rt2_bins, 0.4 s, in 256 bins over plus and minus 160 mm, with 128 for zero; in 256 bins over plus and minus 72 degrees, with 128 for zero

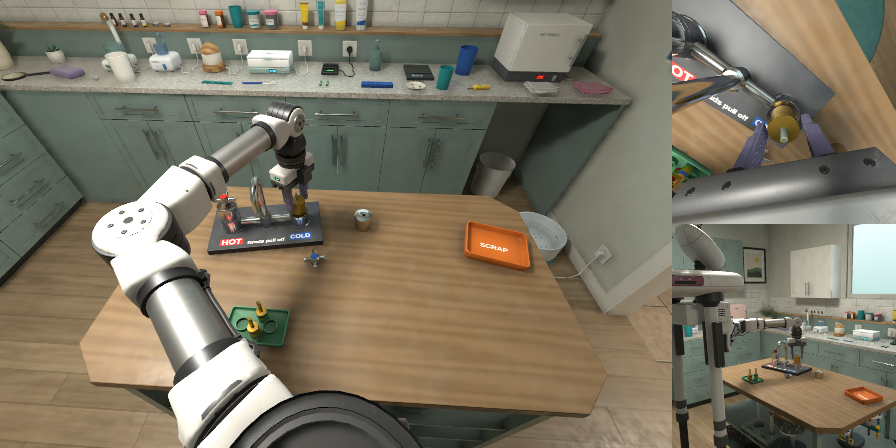R 842 50 949, 1 -1 -100, 80 -60 1, 48. Base. Head -4 46. Camera 250 -6 1460, 70 -5 -72, -8 -100 0

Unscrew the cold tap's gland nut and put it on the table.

0 128 128 128 128 128 138 184 128 128 128 128 128
